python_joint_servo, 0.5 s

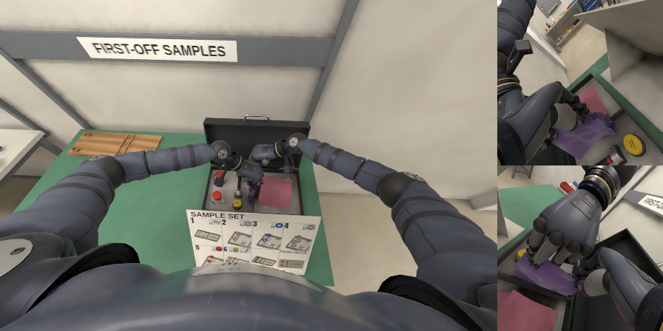R joints 54 24 -81 73 103 -41 -60, 523 17 1005, 2 21 -98, 7 98 21, 0, tips 15 38 125, 23 48 125, 6 48 125, -10 43 56, -22 42 51. L joints 52 34 -84 94 89 -44 -49, 428 15 1006, -1 -10 -100, 7 99 -10, 0, tips 12 -36 125, 25 -47 124, 7 -51 127, -10 -43 56, -22 -42 51. Torso joints 940. Base. Head 6 57. Camera 120 7 1638, 54 5 -84, 10 -100 0
right.servo_j([0.947, 0.425, -1.406, 1.277, 1.798, -0.708, -1.053])
right.gripper.move(0.000)
right.move_thumb(0.015, 0.038, 0.125)
right.move_index(0.023, 0.048, 0.125)
right.move_middle(0.006, 0.048, 0.125)
right.move_ring(-0.010, 0.043, 0.056)
right.move_little(-0.022, 0.042, 0.051)
left.servo_j([0.911, 0.594, -1.461, 1.642, 1.550, -0.770, -0.847])
left.gripper.move(0.000)
left.move_thumb(0.012, -0.036, 0.125)
left.move_index(0.025, -0.047, 0.124)
left.move_middle(0.007, -0.051, 0.127)
left.move_ring(-0.010, -0.043, 0.056)
left.move_little(-0.022, -0.042, 0.051)
torso.move(0.940)
base.move(0.000, 0.000, 0.000)
head.move(0.100, 0.999)

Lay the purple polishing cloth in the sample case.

right.servo_j([0.904, 0.470, -1.366, 1.259, 1.835, -0.736, -1.148])
right.move_thumb(0.019, 0.068, 0.110)
right.move_index(0.019, 0.034, 0.118)
right.move_middle(0.004, 0.035, 0.117)
right.move_ring(-0.011, 0.044, 0.056)
left.servo_j([0.915, 0.495, -1.491, 1.581, 1.467, -0.768, -0.766])
left.move_thumb(0.019, -0.070, 0.110)
left.move_index(0.019, -0.035, 0.119)
left.move_middle(0.004, -0.034, 0.117)
left.move_ring(-0.010, -0.043, 0.055)
left.move_little(-0.021, -0.041, 0.051)
head.move(0.102, 0.998)
